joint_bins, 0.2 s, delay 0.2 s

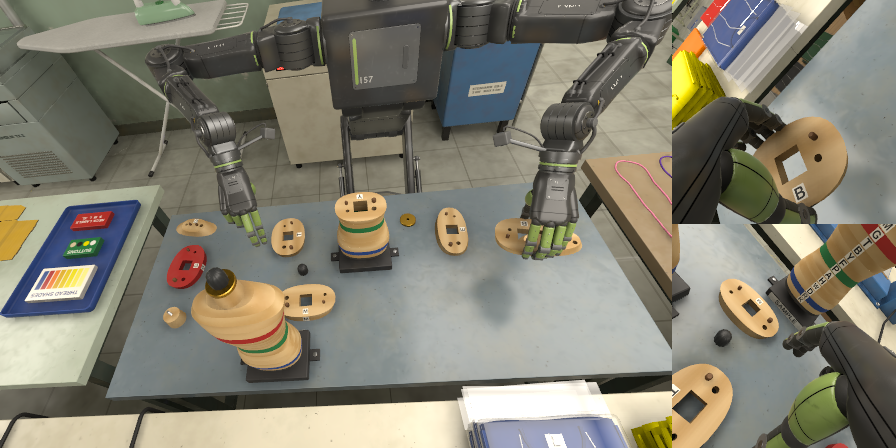R joints 96 87 -102 124 70 -52 29, 418 -335 138, -1 -2 -100, 97 26 -2, 96, tips 16 -13 123, 24 106 124, 6 107 125, -10 40 66, -21 39 60. L joints 105 61 -113 110 66 -49 47, 514 249 140, 0 0 -100, -97 24 0, 79, tips 16 -1 125, 21 -96 126, 4 -95 125, -12 -92 122, -28 -93 108. Torso joints 364. Base. Camera 917 -83 738, -62 -8 -78, 1 99 -11

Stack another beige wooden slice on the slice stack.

128 128 128 128 128 128 128 255 128 128 128 128 128 128 128 128 128 128 128 128 128 128 128 128 127 128 129 127 127 130 171 128 128 128 128 128 128 128 128 128 128 128 128 128 128 128 128 128 128 128
